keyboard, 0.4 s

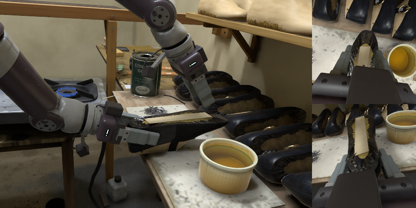R 5 299 565, 91 28 30, 31 0 -95, 68. L 128 218 611, 52 84 17, 31 0 -95, 53. Camera 878, 3 38 93, 100 -8 0

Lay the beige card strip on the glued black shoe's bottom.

R> x4 L> a21 r25 w11 z3
